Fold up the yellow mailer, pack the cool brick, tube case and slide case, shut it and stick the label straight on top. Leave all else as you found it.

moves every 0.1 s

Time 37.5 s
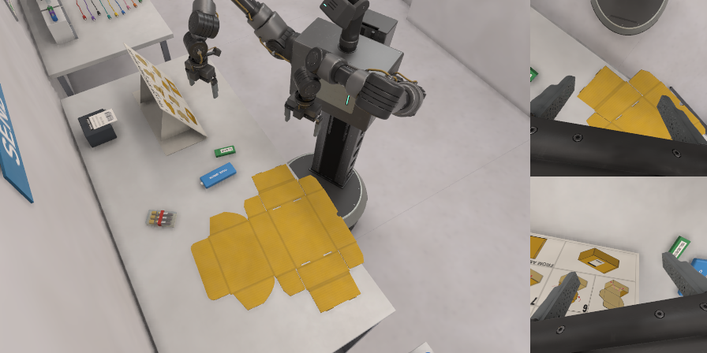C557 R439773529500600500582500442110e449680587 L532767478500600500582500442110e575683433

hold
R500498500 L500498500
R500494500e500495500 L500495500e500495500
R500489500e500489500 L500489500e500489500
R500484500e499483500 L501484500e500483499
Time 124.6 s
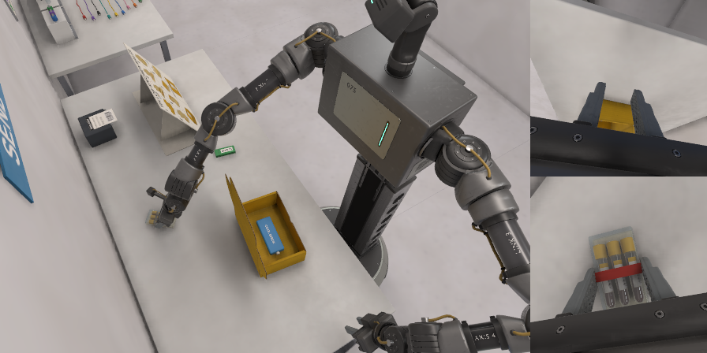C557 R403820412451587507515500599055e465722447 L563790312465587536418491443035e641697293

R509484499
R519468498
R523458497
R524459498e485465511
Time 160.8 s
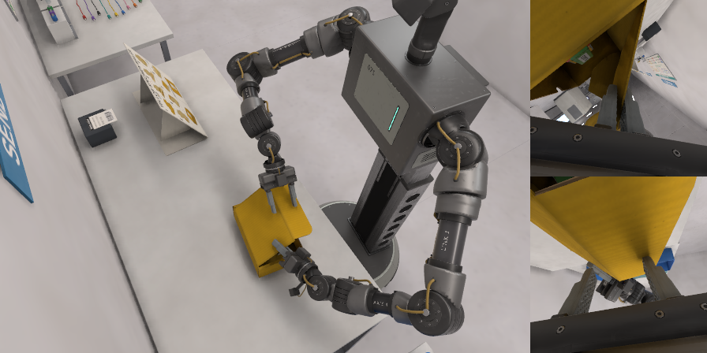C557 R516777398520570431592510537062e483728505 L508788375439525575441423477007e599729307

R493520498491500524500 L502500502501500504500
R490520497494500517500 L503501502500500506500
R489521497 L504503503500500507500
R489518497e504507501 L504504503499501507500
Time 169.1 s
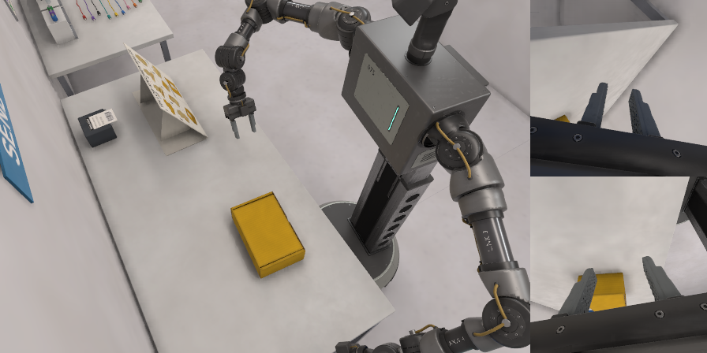C557 R481789486520587454585509552062e496706568 L533796288417555503451428450030e631710298

B500500485
B500500476
L499500502 B500500468
R500500502 B500500461
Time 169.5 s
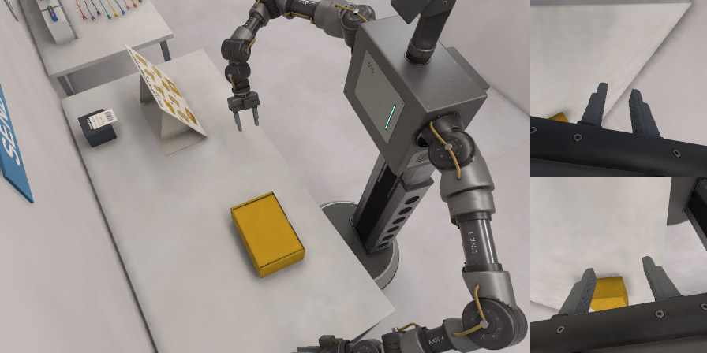C557 R483789495516587453588508546062e504706576 L521796294417555509448428454030e620710297

R500500502 L499499501 B500500455
L499499501 B500500448
B500500442
B499500436
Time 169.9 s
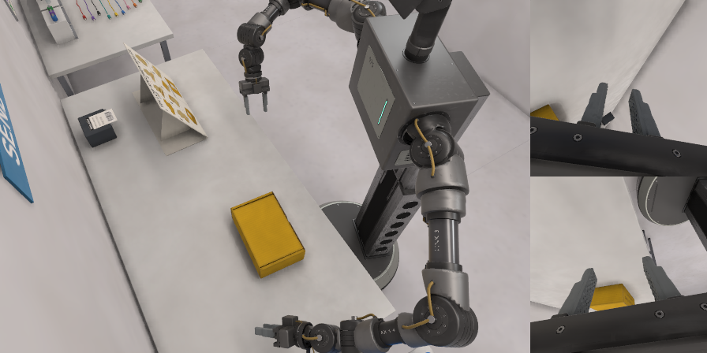C557 R493789518508587451595508529062e524705591 L493796313420555524440428464030e595710298

R500500501 B499500432
B500500427
R501500501 L500500501 B500500424
R500500501500501500500 B500500423
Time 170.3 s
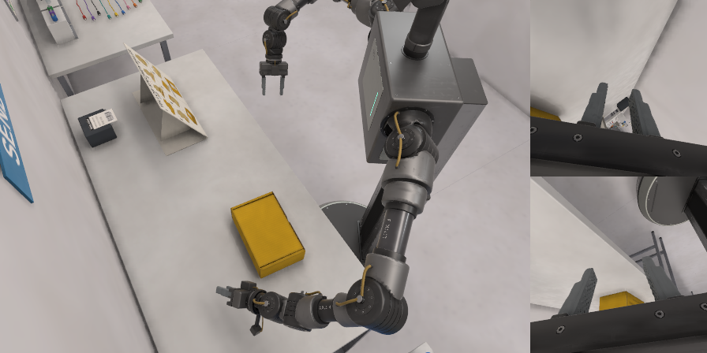C557 R509789543496587450599508507062e556705607 L464796344427555541434428479030e560710305

B500500421
L500499500 B499500419
B499500417
B500500418
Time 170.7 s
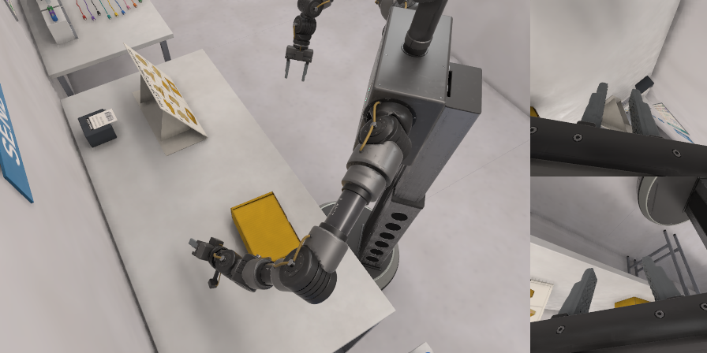C557 R534789565484587453598509481062e595705615 L440796383440555558430428496030e524710322

B500500419
B499500423
R500500499 B499500424
L501500499 B500500429
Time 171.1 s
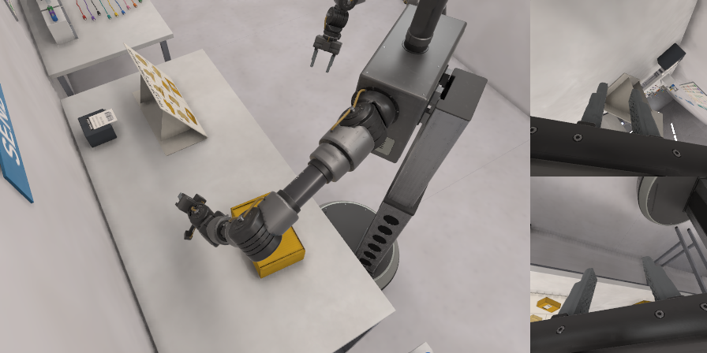C557 R562789580473587458591508459062e633705614 L428796426455555570431428512030e494710346

B500500433
B500500438
B499500443
L500500499 B499500450
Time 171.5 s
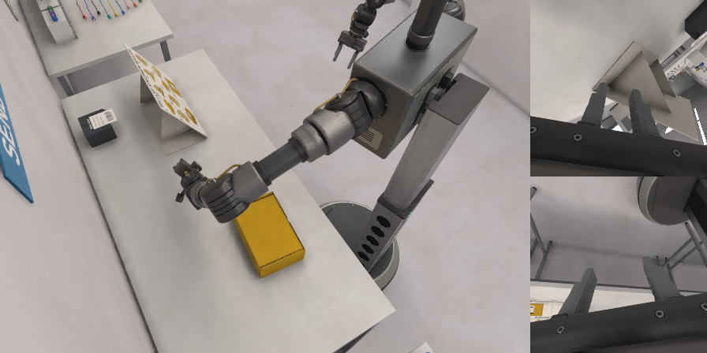C557 R585789587466587464582508443062e664705607 L425796460469555577435428525030e475710371

R500499499 B500500458
R499499499 B500500464
L499500499 B500500471
R499500500500499500500 B500500479
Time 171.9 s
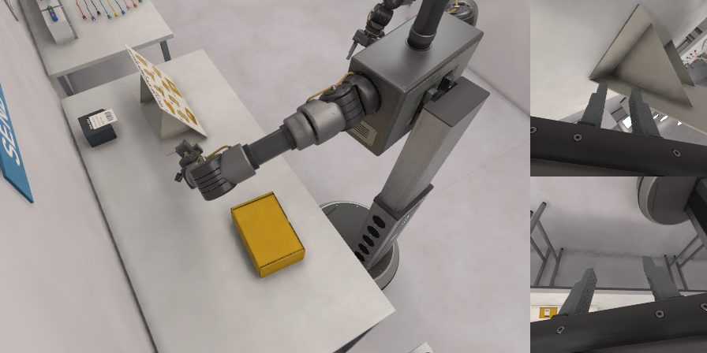C557 R599789589462587467575509435062e680705600 L426796479477555580438428531030e466710387

R499500500 B500500487
L500500498
hold
hold
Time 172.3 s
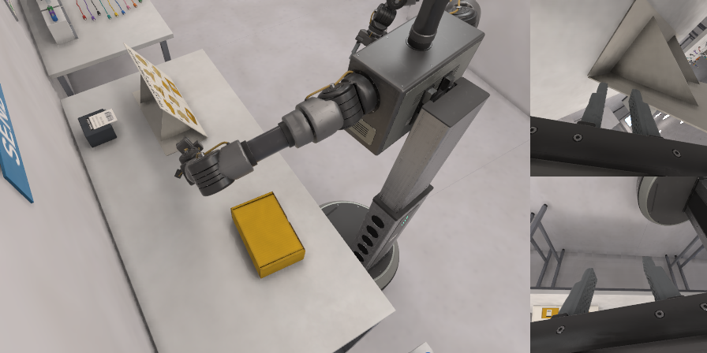C557 R601789589462587468575509434062e683706598 L427796481478555581438428532030e465710390

hold
hold
hold
B503500501
B510500503
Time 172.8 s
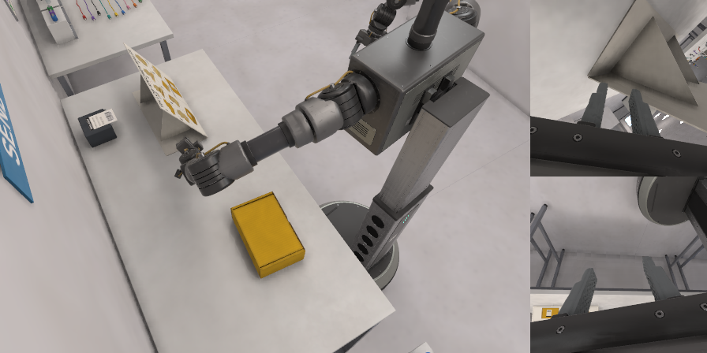C557 R601789589462587468575509434062e683706599 L427796481478555581438428532030e465710390

B521500507
B531500511
B541501515
B550501518
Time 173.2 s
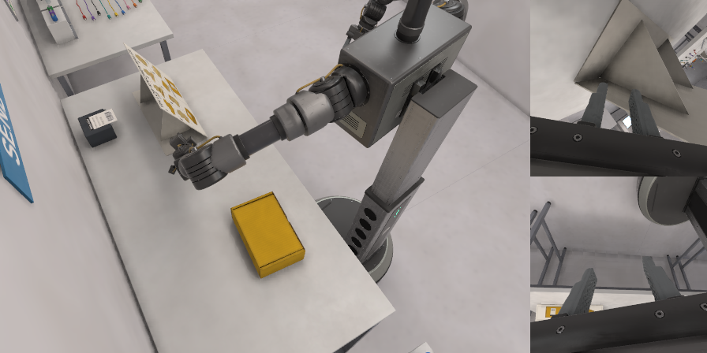C557 R592789596462587467576509436062e671706610 L420796485476555580438428531030e458710396

B557501518
B561501518
B564501520
L500500499 B565502520
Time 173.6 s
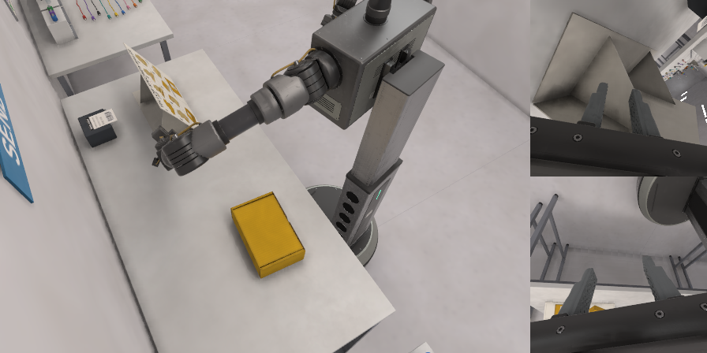C557 R563789617465587465580509441062e644706633 L399796495471555578436428527030e444710407

R499500500 L500500499 B565502520
B562501518
L500500501 B558501516
R502499499 L501499500 B552501516
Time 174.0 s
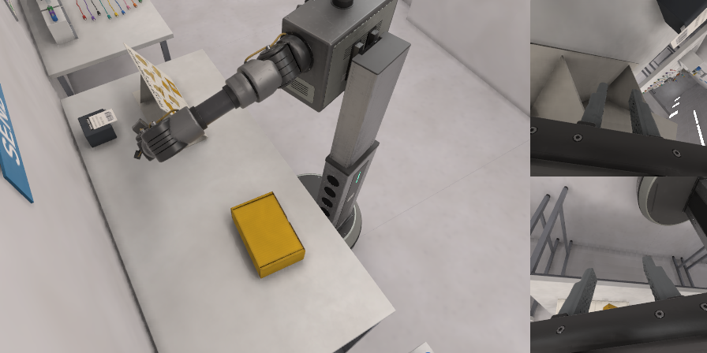C557 R535789635467587462584508446062e615706656 L378796503467555577434428523030e429710418

B544501514
B534501509
B525500506
B513500502
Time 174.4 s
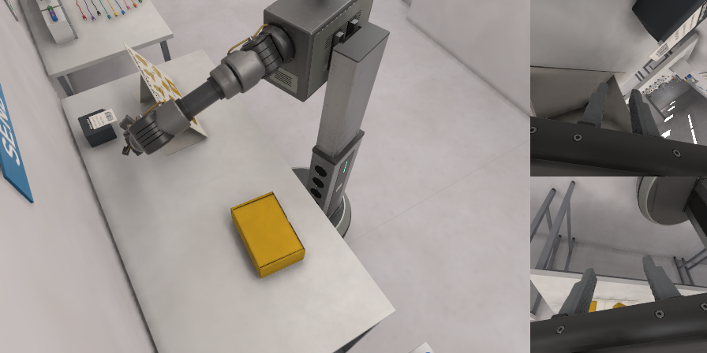C557 R518789644468587461585508449062e598706668 L366797507464555575433429521030e420710424

hold
hold
hold
hold
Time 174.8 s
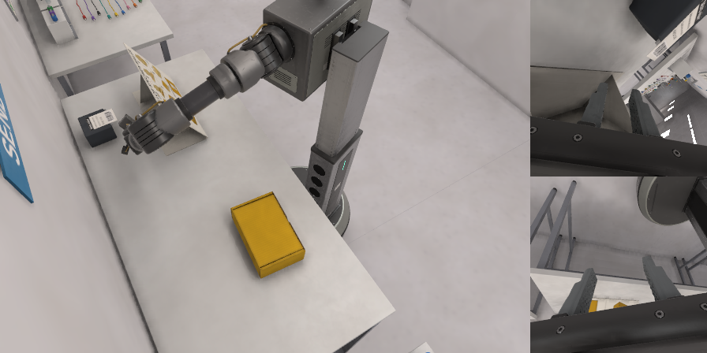C557 R518789644468587461585509449062e597705669 L366796507464555575434428521030e420710424

hold
L492504504501495508500
L487505506502490515500
L485506506502488519500
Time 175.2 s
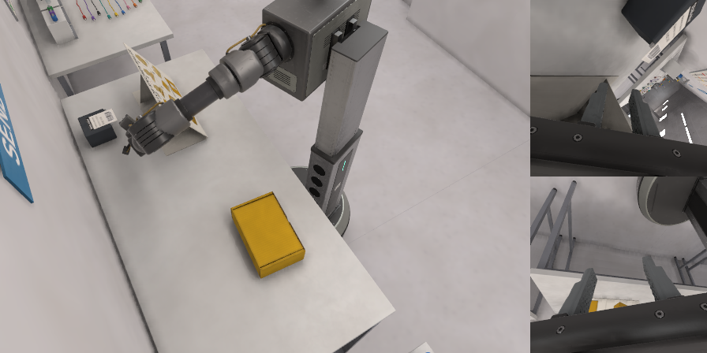C557 R518789644468587461585509449062e597706668 L363797509454550573440422516030e420713426

L484506506502487520500
L484506506503486520500
L484506506503486520500
L484506506503487520500
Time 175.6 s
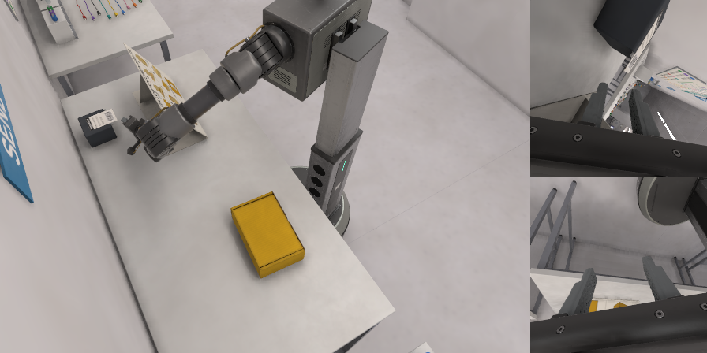C557 R518789644468587461585509449062e597705668 L357800511430532564462408504030e421727434

L485505506503487520500
L486504505503486520500
L488504504502487519500
L492503503501491512500
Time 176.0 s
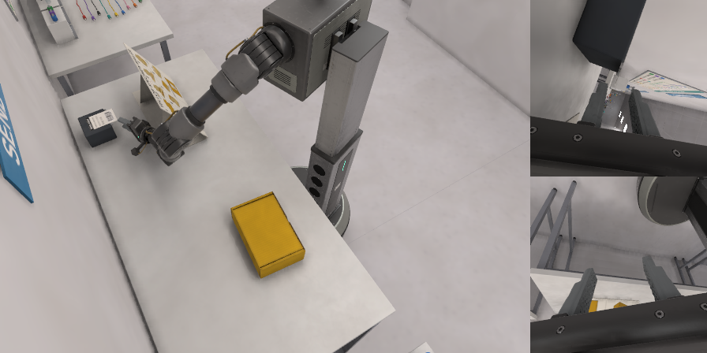C557 R518789644468587461585509449062e597706668 L351802513415509551488401497030e426745447

L497501501
hold
hold
hold
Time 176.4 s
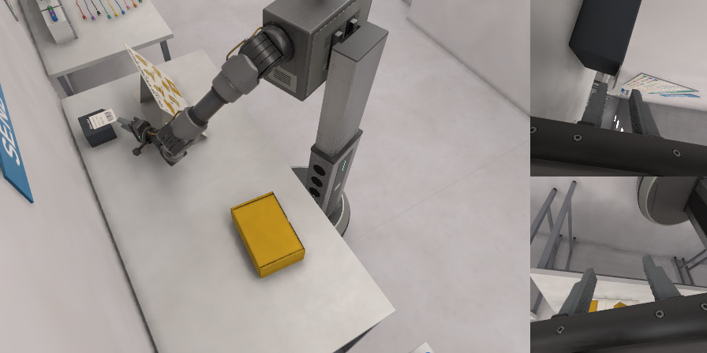C557 R518789644468587461585509449062e597706668 L350802513413505548492400496030e427748450

hold
hold
L499501500
hold
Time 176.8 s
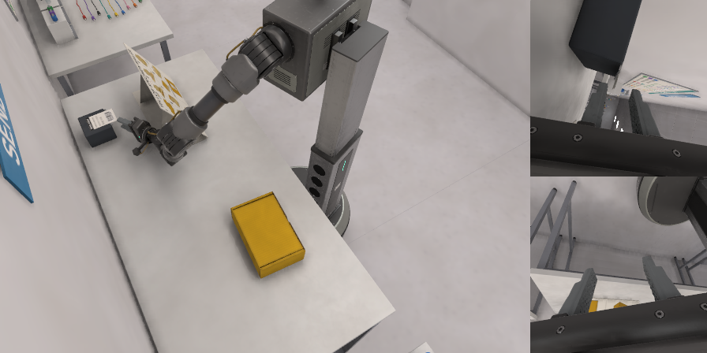C557 R518789644468587461585509449062e597706668 L350802513413505548492400496030e427748450

hold
hold
L493500504500500501500
L486501508500500502500
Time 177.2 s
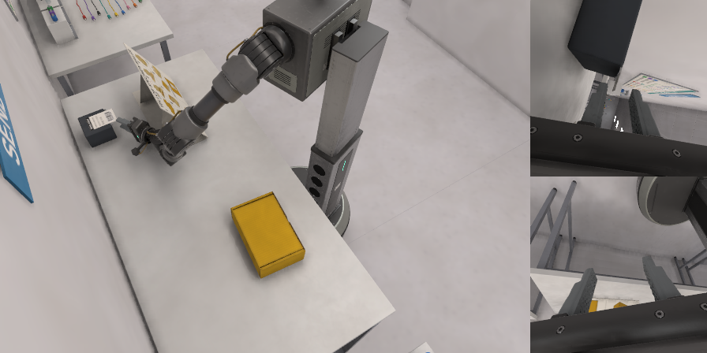C557 R518789644468587461585509449062e597706668 L348802514412504548493400496030e427748451

L482502511500500502500
L484502509
L490501506
hold
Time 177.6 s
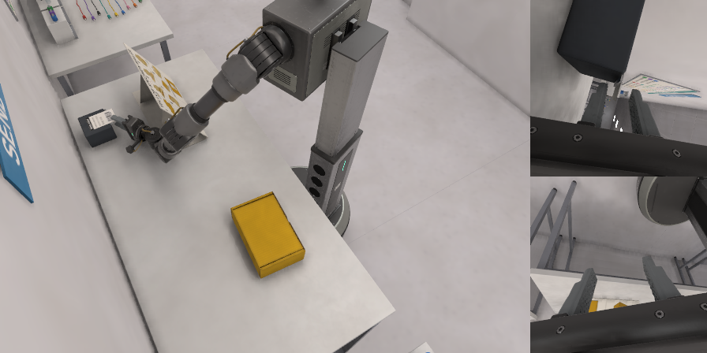C557 R518789644468587461585509449062e597706668 L343803517412503548494400496030e427751457

L500500500
L500500499500500500470
L500500500
hold
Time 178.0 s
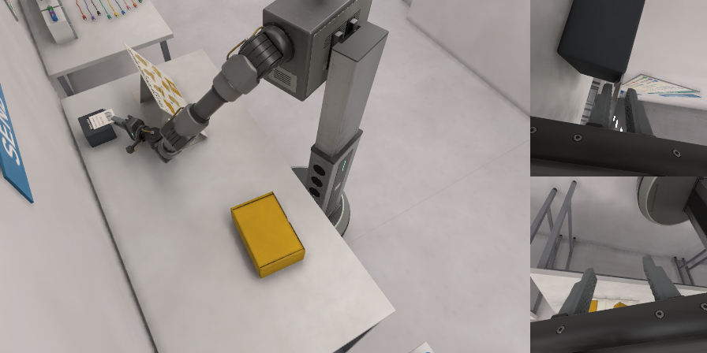C557 R518789644468587461585509449062e597706668 L343803517412503548494400496012e428751458

hold
hold
hold
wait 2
L501490499e492489493
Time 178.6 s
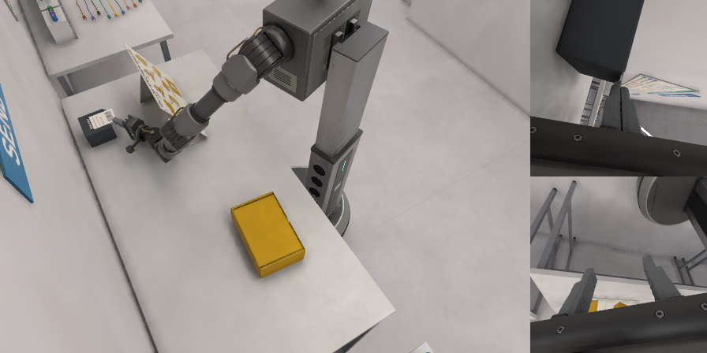C557 R518789644468587461585509449062e597706668 L343803517412503548495400496000e428751458

L503479498
L507473497500500500500
L509473495
L511476493
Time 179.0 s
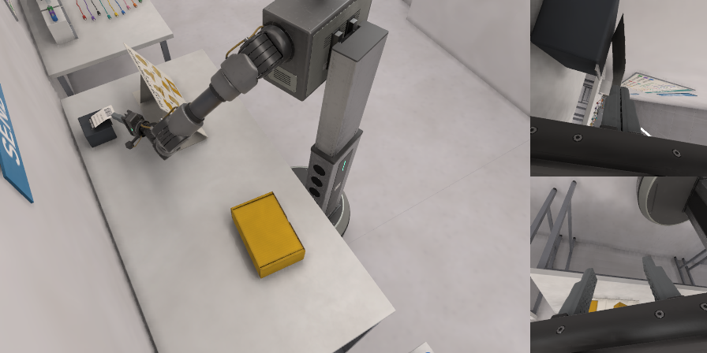C557 R518789644468587461585509449062e597705668 L345794516412503548494400496000e423743450

L512480493
L508488496
hold
hold
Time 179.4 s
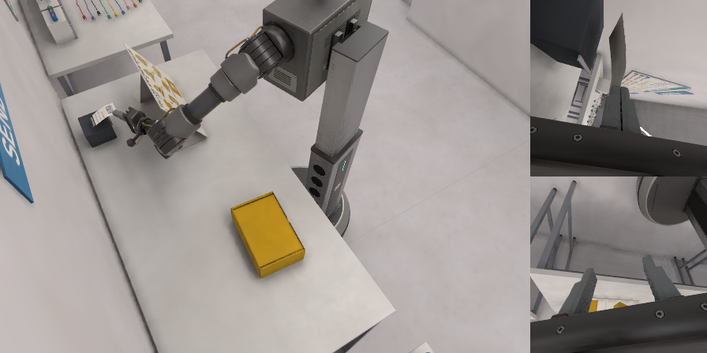C557 R518789644468587461585509449062e597705668 L348788514412503548494400496000e422739445

L500500500
hold
hold
hold
hold
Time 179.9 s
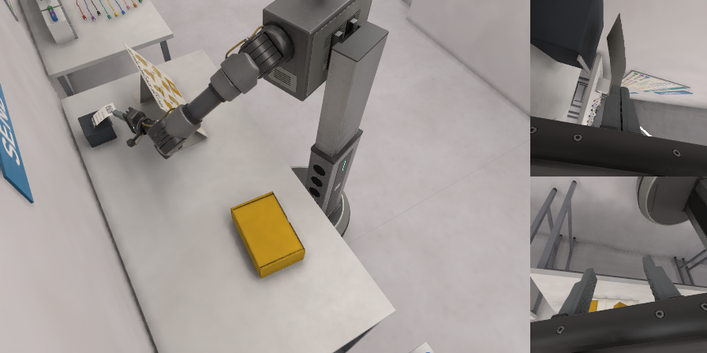C557 R518789644468587461585509449062e597705668 L348788514412503548494400496000e422739445

hold
B497500500
B488500500
B476500500
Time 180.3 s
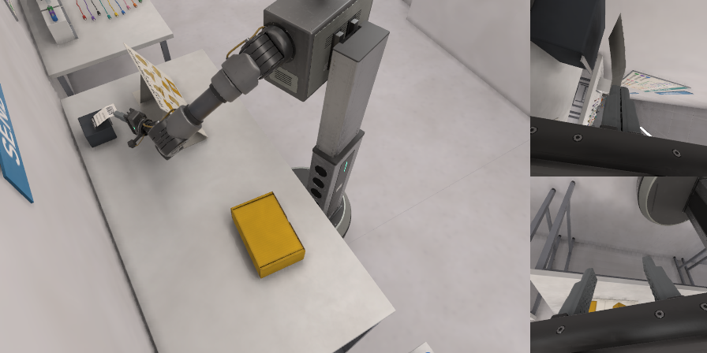C557 R519790643468587461585508449062e599705667 L350789513412504548494400496000e424739443

L503497497 B463500499
B452500499
B445500499
B440500499
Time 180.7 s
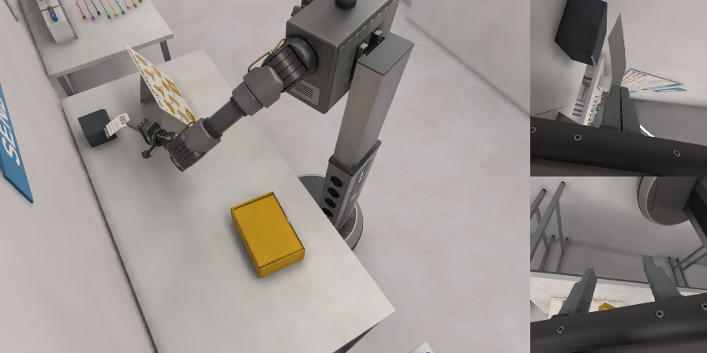C557 R537789628468587461585509449062e614705654 L368788498412503548495400496000e439739431

B439500499
B439500499
B444500499
B450500499
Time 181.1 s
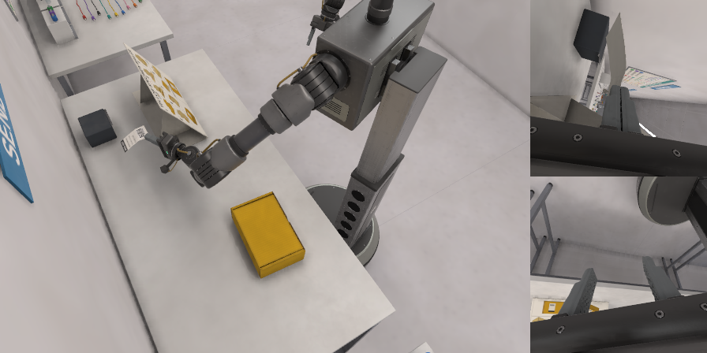C557 R558789611468587462585509448062e635705637 L388788482413503548495400496000e459739414

B459500499
B469500500
B482500500
hold
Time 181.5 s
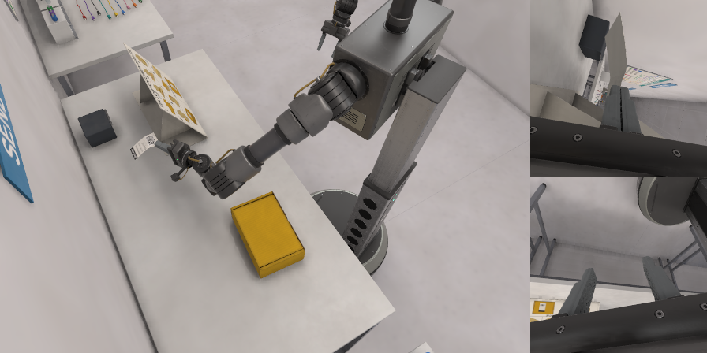C557 R567789604468587462585509448062e646705628 L397788475413503549495400496000e470739405

hold
hold
hold
hold
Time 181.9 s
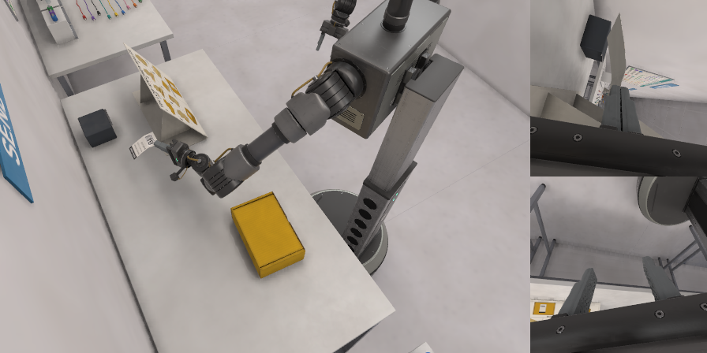C557 R566789605468587462585508448062e646705628 L396789475413503549494400496000e470739405

R482496483498501501460 L524501498492507495500
R462495469496502501460 L546504499484514489500
R451494461496503501460 L557504499483518486500
R451494460496503501461 L559504499485520485500
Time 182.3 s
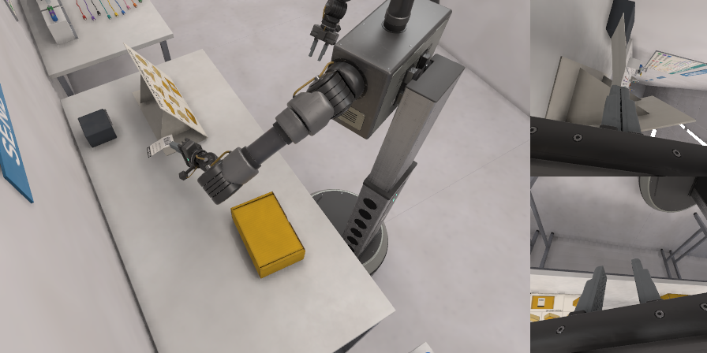C557 R551787592466584458583507445028e636709629 L414790475425526561481403517000e469727394

R452494460495503501500 L560503500488520485500
R454494461495503501500e454510497 L562501500491521485500
R453494461495503501500 L562499501497523485500
R453494462495503501500 L560497502504523486500
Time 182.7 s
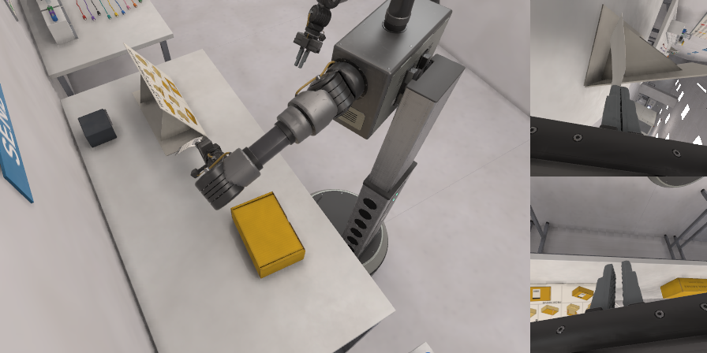C557 R532785576463581454581504441010e617714628 L438790476453544576470411533000e470713382

R453494461495502501500 L554494506512523489500
R454494462496502501500 L548490511519523493500
R460495466496502501500 L544488519523522498500e498517510
R467496472497502501500 L545487528523521501500
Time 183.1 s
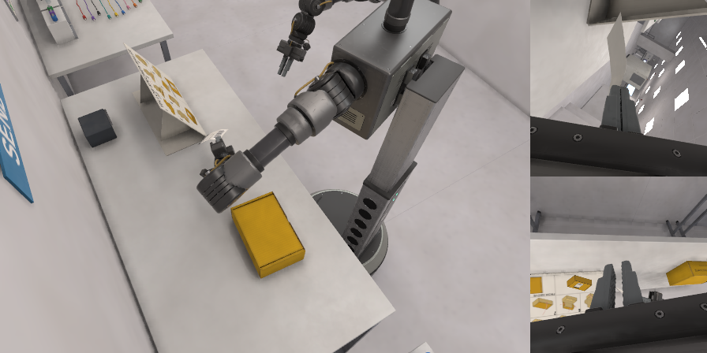C557 R514783561461578450579501439010e598719622 L458786481482524595471406518000e472714381

R481498485498502501500 L544487536518519504500
R493499495 L543490538512517505500
L539491537508514505500
L536493534504511505500
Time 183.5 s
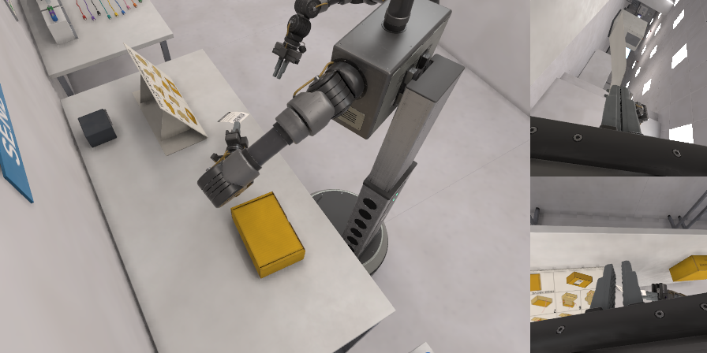C557 R511782558460577450578500438010e594720620 L474782497503508600481402508000e470724389

R501500500 L530495531502509505500e492509520
L526496528501507504500e492508521
L523497527501506504500
L520497525500505504500
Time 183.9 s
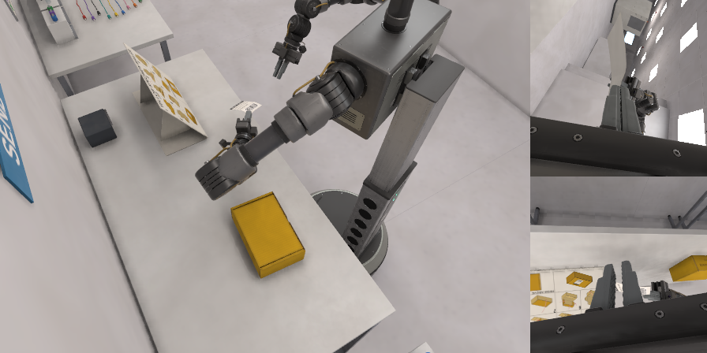C557 R511783558460577450578500438010e594720620 L485780508512506599488401508000e467728397

L513498516500504503500
hold
hold
hold
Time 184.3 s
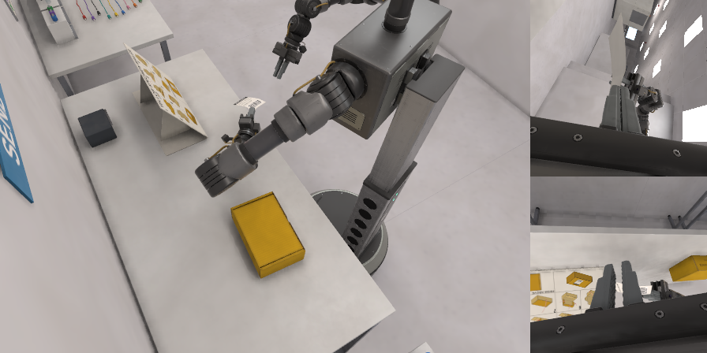C557 R511783558460577450578500438010e594720620 L487780511515507599490401508000e466729400

hold
B500500502
B500500508
B500500517
